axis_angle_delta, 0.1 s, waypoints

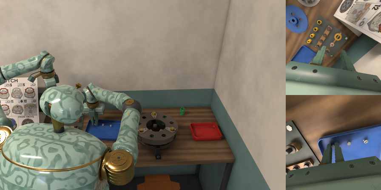R 559 69 23, 0 0 -100, 21 -98 0, 10. L 502 269 200, 1 0 -100, 73 68 0, 44. Base. Camera -512 -495 991, 81 22 -55, 27 -96 2

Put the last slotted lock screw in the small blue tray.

right position: 0.0 0.0 0.0; rotation: 0.02 1.00 0.02 0.4; gripper: 1.9
left position: 0.0 0.0 0.0; rotation: 0.93 0.37 0.04 0.3
base: 0.0 0.0 0.0
